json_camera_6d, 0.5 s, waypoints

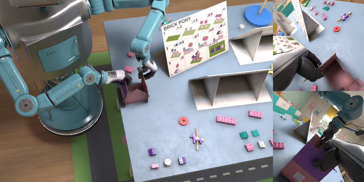R -63 -41 1454, 32 40 86, 91 -37 -17, 10, tips 16 35 123, 22 59 125, 4 62 124. L 33 -70 1469, -40 55 73, -88 -2 -47, 15, tips 15 -33 123, 21 -62 125, 4 -63 125. Base. Camera 1363, 4 -52 -86
{"right": {"position": [-0.063, -0.041, 1.454], "rotation": [-0.244, -0.839, 0.487, 0.914, -0.367, -0.174], "gripper": 0.010, "thumb": [0.016, 0.035, 0.123], "index": [0.022, 0.059, 0.125], "middle": [0.004, 0.062, 0.124]}, "left": {"position": [0.033, -0.070, 1.469], "rotation": [0.246, 0.836, -0.491, -0.882, -0.017, -0.471], "gripper": 0.015, "thumb": [0.015, -0.033, 0.123], "index": [0.021, -0.062, 0.125], "middle": [0.004, -0.063, 0.125]}, "base": [0.000, 0.000, 0.000]}

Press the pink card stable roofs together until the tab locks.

{"right": {"position": [-0.067, -0.069, 1.401], "rotation": [-0.244, -0.839, 0.487, 0.913, -0.368, -0.177], "gripper": 0.029, "thumb": [0.015, 0.025, 0.124], "index": [0.021, 0.069, 0.125], "middle": [0.004, 0.069, 0.125]}, "left": {"position": [0.035, -0.101, 1.419], "rotation": [0.247, 0.835, -0.491, -0.880, -0.019, -0.475], "gripper": 0.082, "thumb": [0.015, 0.003, 0.124], "index": [0.021, -0.098, 0.125], "middle": [0.004, -0.097, 0.125]}, "base": [0.000, 0.000, 0.000]}
